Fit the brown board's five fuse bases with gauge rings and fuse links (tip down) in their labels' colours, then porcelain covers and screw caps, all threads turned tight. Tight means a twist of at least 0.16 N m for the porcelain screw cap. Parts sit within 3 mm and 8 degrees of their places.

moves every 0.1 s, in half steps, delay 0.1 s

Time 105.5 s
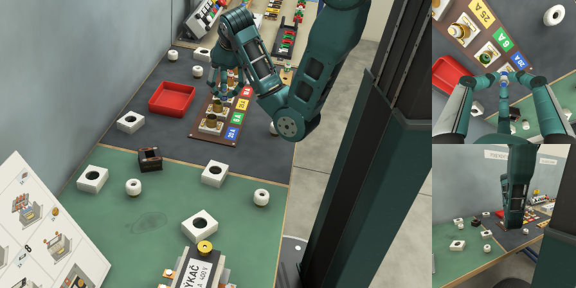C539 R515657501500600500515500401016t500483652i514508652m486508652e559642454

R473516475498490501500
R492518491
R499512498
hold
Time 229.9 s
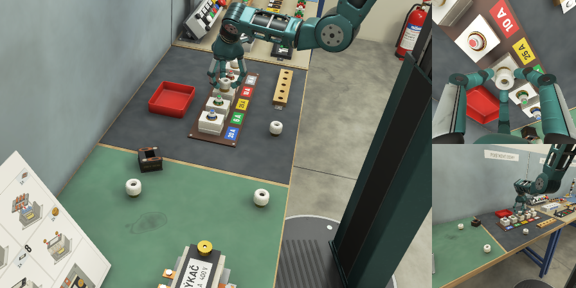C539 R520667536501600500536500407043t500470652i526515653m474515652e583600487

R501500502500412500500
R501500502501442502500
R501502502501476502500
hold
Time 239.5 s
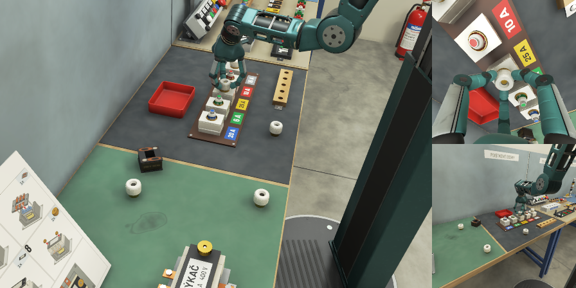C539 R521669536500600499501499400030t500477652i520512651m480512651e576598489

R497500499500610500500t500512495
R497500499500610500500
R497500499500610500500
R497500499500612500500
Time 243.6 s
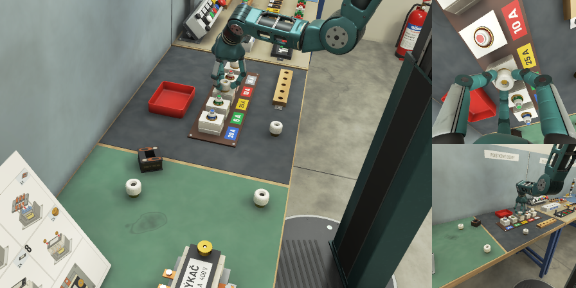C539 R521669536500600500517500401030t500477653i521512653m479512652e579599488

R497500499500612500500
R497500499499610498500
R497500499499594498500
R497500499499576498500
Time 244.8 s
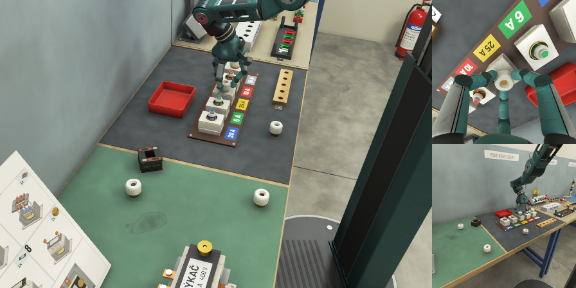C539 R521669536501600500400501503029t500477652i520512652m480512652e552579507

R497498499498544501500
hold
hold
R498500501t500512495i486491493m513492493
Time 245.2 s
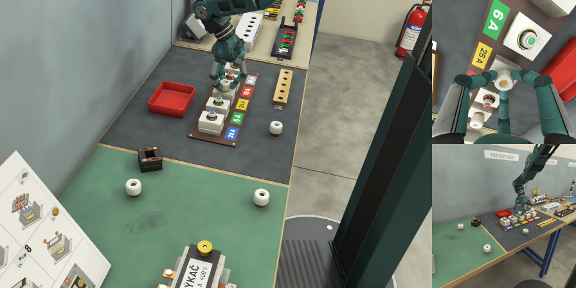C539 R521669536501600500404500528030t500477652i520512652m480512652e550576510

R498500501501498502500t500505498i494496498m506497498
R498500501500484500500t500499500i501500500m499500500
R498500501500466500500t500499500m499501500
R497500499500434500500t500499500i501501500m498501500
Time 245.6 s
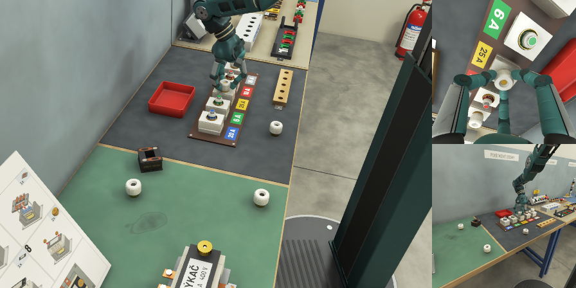C539 R520669536500600500402500519033t500475653i521512653m479512653e551578508

R499502498500406500500t500499500i501501500m498501500
R502500499500394500500t500497499i504502499m496503500
R502500499500390500500t500496499i504502500
R502500499500390500500m497502500
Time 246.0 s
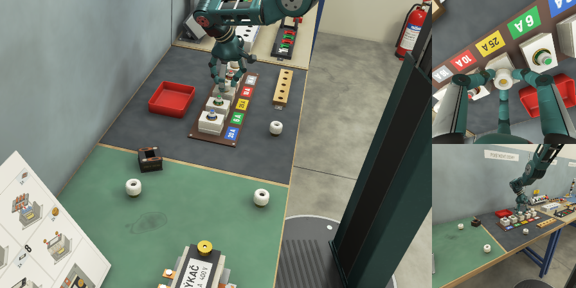C539 R520669537500600500413500451038t500472653i524514652m477514652e561589498

R502500499500390500500t500499500
R501500497501390502500
R501502497501390502500
R502502499500390500500
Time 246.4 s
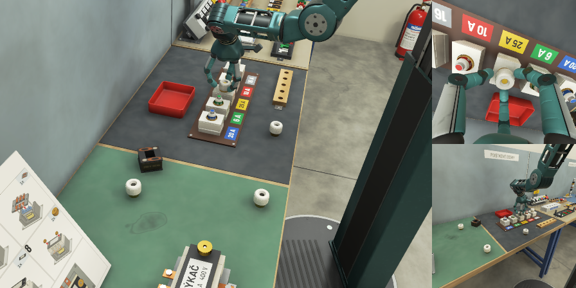C539 R520669536500600500478500402043t500470652i526515653m474515653e576597489

R503500501500392500500
R503500501501400502500
R500500500501408502500
R498500501501430502500
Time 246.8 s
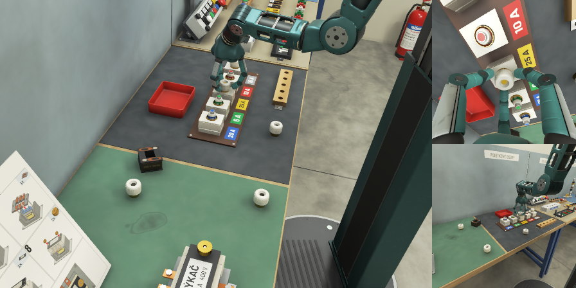C539 R521669536500600500553500415043t500470652i526515653m474515653e585600487

R501500502500466500500
R501500502500492500500
hold
hold
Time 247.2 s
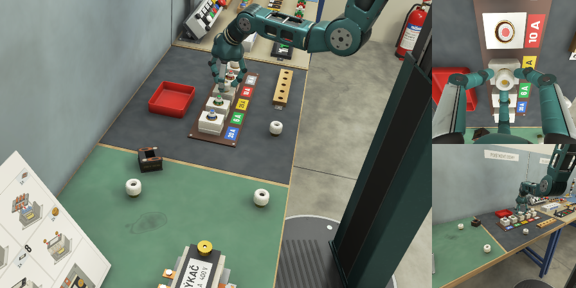C539 R520669536500600500571500430043t500470652i526515653m474515653e586600487

R502500499500502500500t500504500i495497500m504497500
R502500499500504500500
R500500500500508500500t500504500m504497500
R500500500500512500500t500504500i495497500m505497500
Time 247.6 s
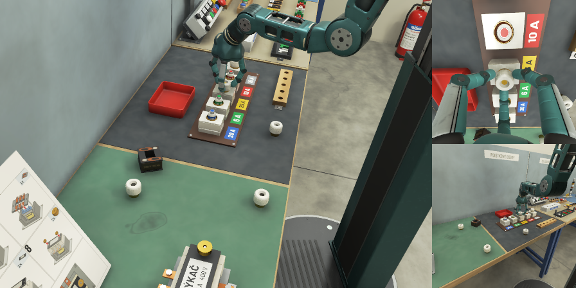C539 R521669536500600500569500427035t500474652i522513653m478513653e587600487

R498500501500520500500t500504501i499500500m505497500
R498500501500528500500t500504500m500500499
R500500500500530500500t500501499i495497498m504498498
R500502500500530500500t500506497i487493495m510494495
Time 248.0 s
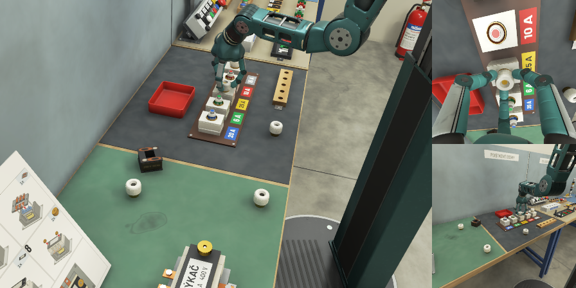C539 R520669536499600500554500416032t500477653i522513653m479512653e585600487

R500502500500520500500t500510495i482489491m517491492
R499500498500510500500t500512495i481489490m518490491
Rm518490491
Ri482490491
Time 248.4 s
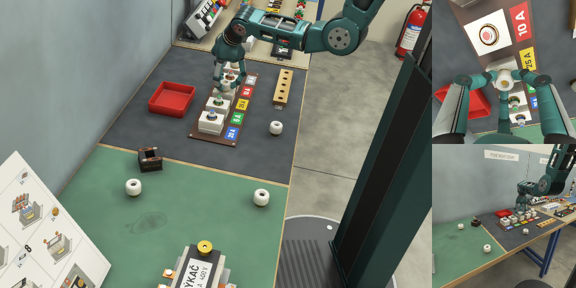C539 R521669536500600500546500411029t500478652i520512653m480512652e584600487

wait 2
Rt500506498i491495496m509495496
R500500500500498500500t500501500i499500500m500500501
R498500501500490500500t500499500i501500500m499500500
R500500500500484500500t500498500i501501500m499501500
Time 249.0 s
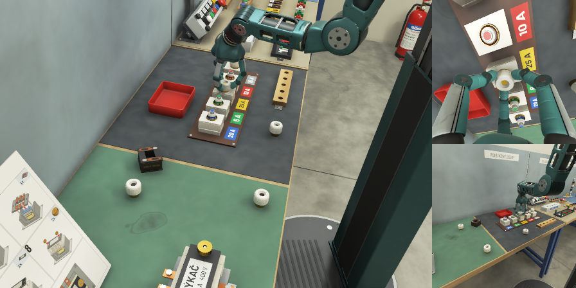C539 R520669536500600500549500413032t500477652i522513653m479512653e585600487

R500500500500488500500t500497499i501501499m498501499
Rt500497500i502501500
Rt500496500i504502499m496502500
Rt500496501
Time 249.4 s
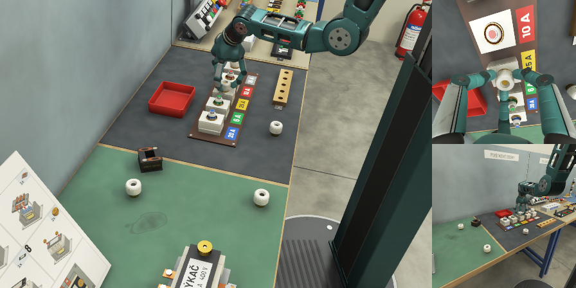C539 R520669536500600500554500416037t500474652i524514653m477513652e585600487

Rt500502501i496498500m502499501
Rt500504500i496498500m504498500
R502500499500502500500t500505500
R500500500500508500500t500505500i495497500m505497500
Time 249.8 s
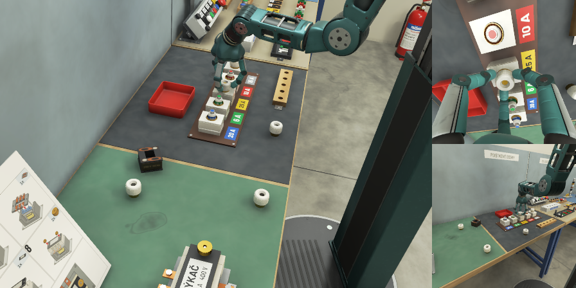C539 R521669536500600500553500415034t500476652i522513653m478513653e585600487

R499500498500512500500t500505500i499500500m505497500
R499500498500520500500t500502499i497498499m503498499
R500500500500528500500t500506497i490494495m509495495
R500502500500532500500t500511495i484491492m514492492
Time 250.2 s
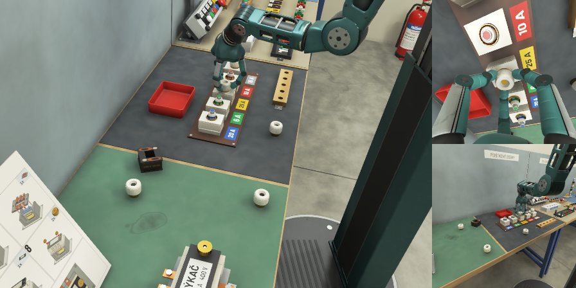C539 R520669536499600500540500409031t500477653i522513653m480512653e584600487

R500500500500534500500t500513495i483490492m516491492
R500500500499548498500t500513494i483490491m516491492
R500500500499558498500
R500500500500548500500
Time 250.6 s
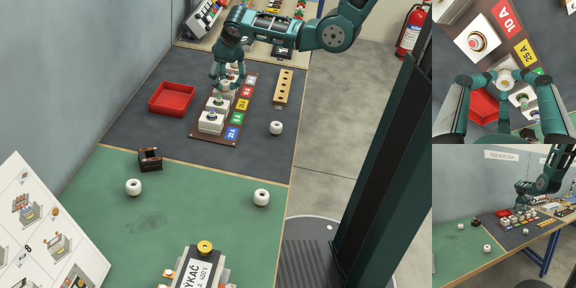C539 R521669536500600500508500400029t500478652i521512652m480511652e579599488

R499500498500532500500
R499498498500526500500
R500500500500492500500
hold
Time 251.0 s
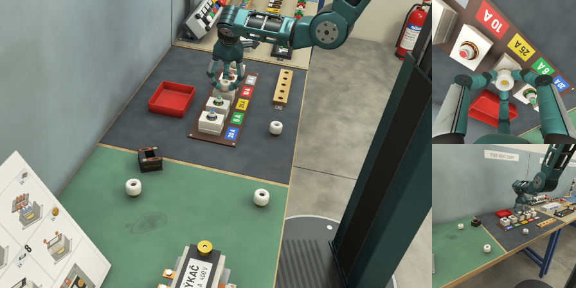C539 R521669536500600500497500400029t500478652i521512652m480511652e577598489

hold
hold
hold
R500500500500528500500
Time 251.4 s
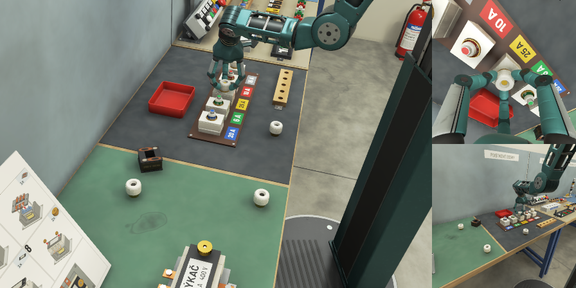C539 R521669536500600500500500400029t500478652i521512652m480511652e578598489

R500500500500556500500
R500500500500560500500
R499500498500552500500
R499500498500532500500
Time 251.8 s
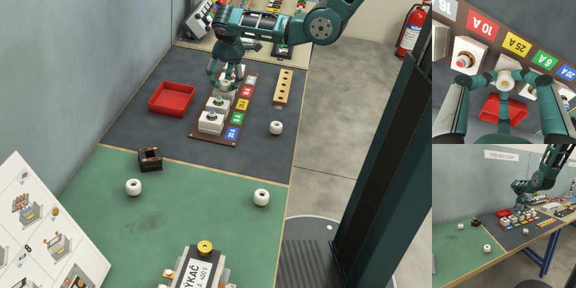C539 R521669537499600500462500408029t500478652i521512652m480511652e571596491

hold
hold
Rt500509497i488492495m512494495
Rt500503499i496497499m504498499
Rt500499500i501500500m499500500
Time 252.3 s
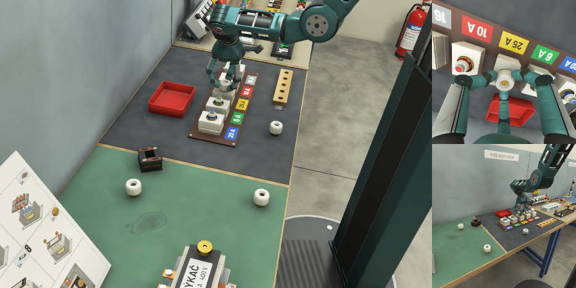C539 R521669536499600500457500410032t500476652i522513652m479512653e571595492

Rt500499500i501501500
Rt500499500i502501500m498501500
R500500500t500498500i502501500m498501500
Rt500494500i505503500m494503500
Rt500492500m494503500
Rt500494500
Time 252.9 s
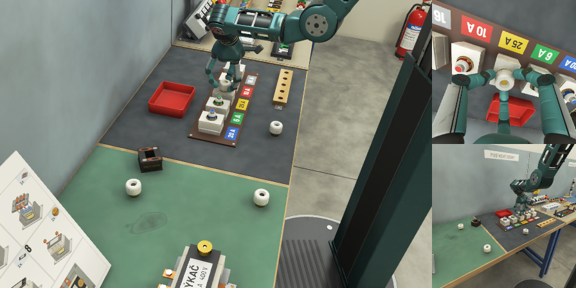C539 R521669536499600500457500410042t500471652i526515652m475515652e570595492

hold
R500498500
R500486500
R502472499
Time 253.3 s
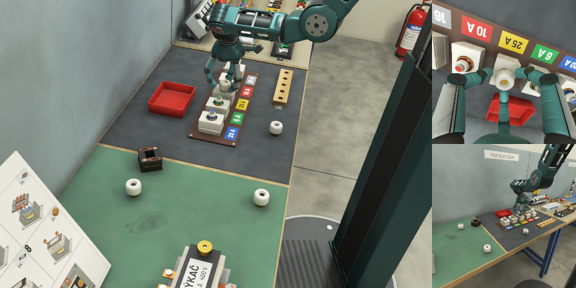C539 R521668536500600500457500410047t500468652i527516652m473516653e571595492

R506462488500498500500
R518460473500496500500
R534472450500492500500
R547486427499490498500
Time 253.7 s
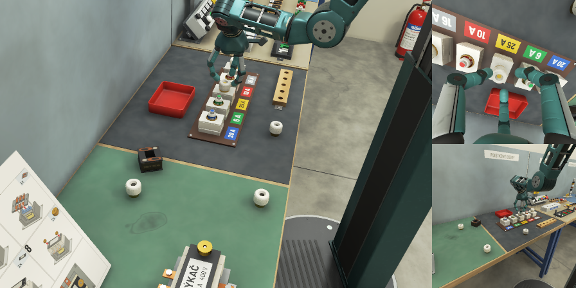C539 R524660531499600500460500408047t500468652i528516652m473516653e578598487

R554498417499488498500
R556504413500488500500
R556506413500488500500
R556510415499488498500
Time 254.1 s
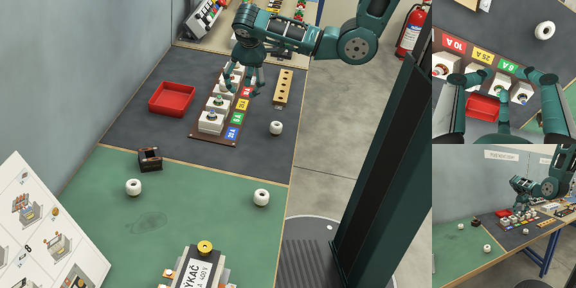C539 R537661511500600501468501405047t500468652i528516652m473516653e595602478

R553514418497488499500
R552516420497488499500
R542520434497490499500
R532524451499492498500
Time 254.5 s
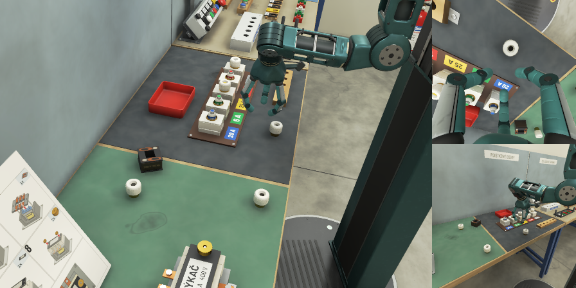C539 R548664495500600500477500403047t500468652i528516652m473516653e609602476

R516524474
R503522491
R501514497
R500504500498500501500
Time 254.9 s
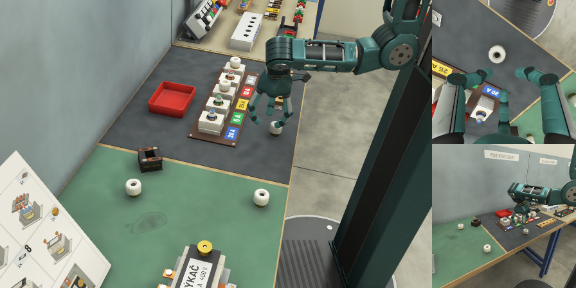C539 R550668491501600500478500402047t500468652i528516652m473516653e611602477

hold
hold
B499500499
B494500489
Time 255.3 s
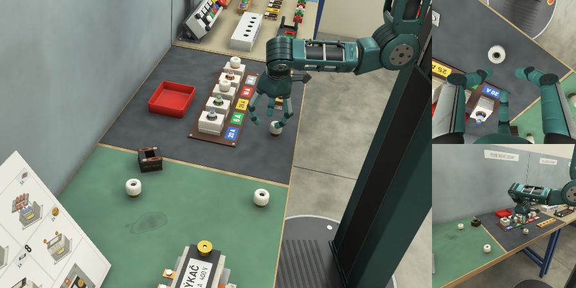C539 R550668491500600500478500402047t500468652i528516652m473516653e612602477

B487500474
B482501464
B483500468
B490500483
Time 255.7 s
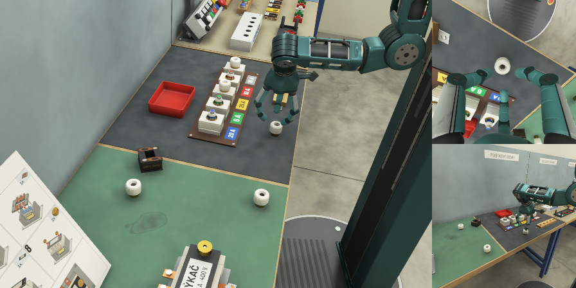C539 R558668498500600499470499405047t500468652i528516652m473516653e618602478

hold
hold
hold
hold
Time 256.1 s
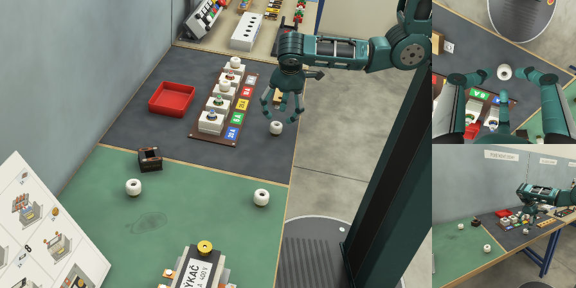C539 R558668498500600500469500405047t500468652i528516652m473516653e619602478

hold
hold
hold
hold
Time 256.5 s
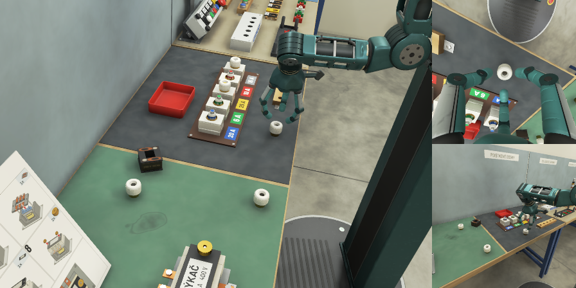C539 R559668498500600500469499405047t500468652i528516652m473516653e619602478

hold
hold
hold
hold
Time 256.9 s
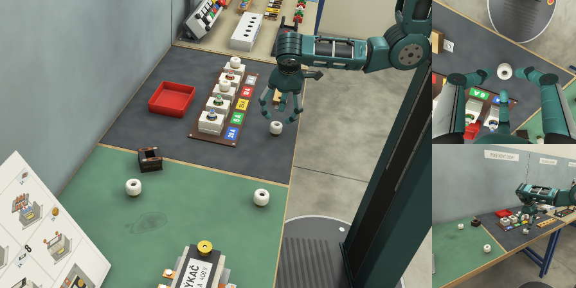C539 R559668498500600500469500405047t500468652i528516652m473516653e619602478

hold
R498508497
R495518496
R496528498
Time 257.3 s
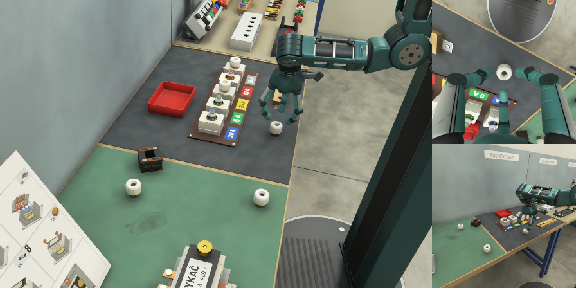C539 R558670498500600500469500405047t500468652i528516652m473516653e618602478

R499534498
R500532500
R500524500
R500516500
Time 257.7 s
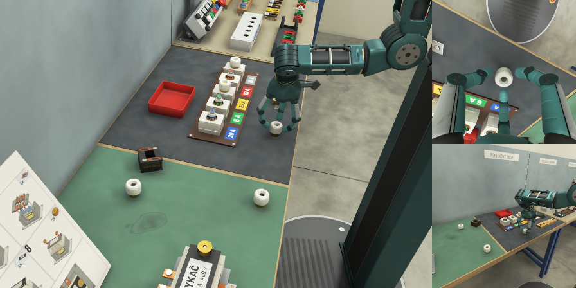C539 R558677498500600500469500405047t500468652i528516652m473516653e617602478

R500510500500498500500
hold
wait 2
Rt500505500i495497500m505497500
Rt500511500i491495500m510494500
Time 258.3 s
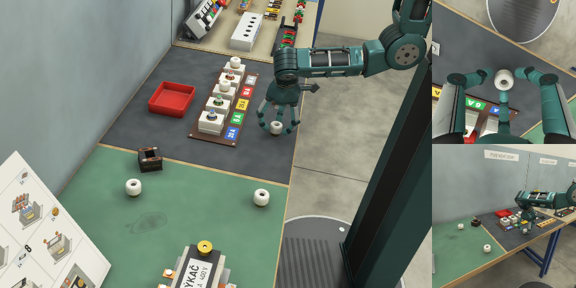C539 R558678498500600500470500405047t500468652i527516652m473516653e616602478

Rt500502499i497498499m503498499
Rt500506498i492495497m508495497
Rt500500501i497498500m501500500
Rt500498501m499501501
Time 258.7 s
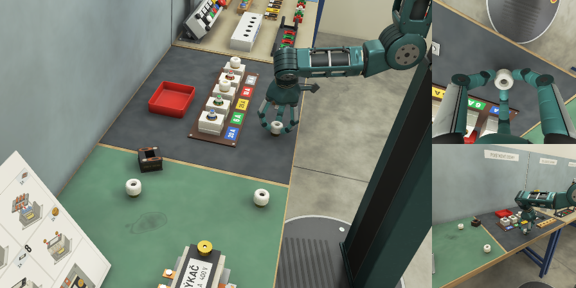C539 R558678498500600500470500405032t500475651i521512651m479512651e616602478

Rt500501499i498499499m503498499
Rt500506497i493496496m509495496
Rt500505498i495497497m507496497
Rt500505498i494497497m507496497
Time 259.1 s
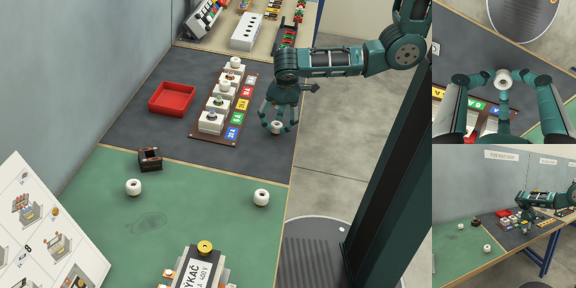C539 R558678498500600500470500405031t500475652i519511651m480512652e616602478

R498492501t500505498i494496497m508496496
R494478502500498500500
R481464508500490500500
R458454519501476502500t500506498i493496497
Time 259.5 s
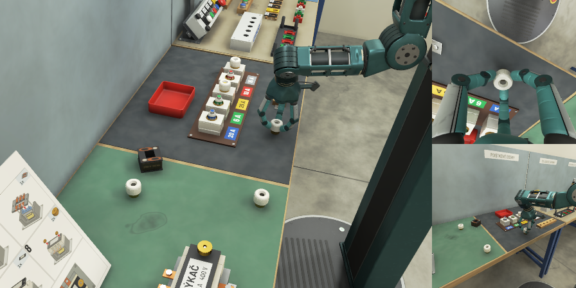C539 R557675498500600499471500404030t500475651i519511651m480512651e616602478

R440454526502466499500m508495497
R432458528502462499500
R430464529500462500500i492495497
R431466530500462500500m509495496
